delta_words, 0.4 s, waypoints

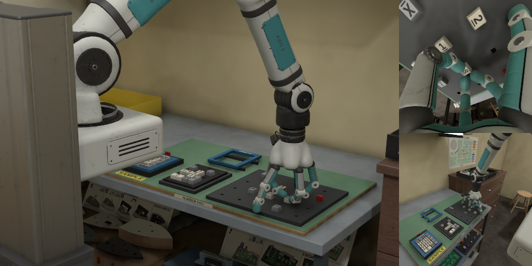R 213 609 1459, 0 100 1, 79 0 -61, 15, tips 0 -15 133, 93 -30 143, 9 13 133, -9 13 134, -93 -30 143. Base. Camera 640, 0 29 96, 100 0 0

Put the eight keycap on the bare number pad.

R left 5 up 15 away 5 tipaway 0 close 15t500505496i497501502m496495496r504495496l504502502 B500501500
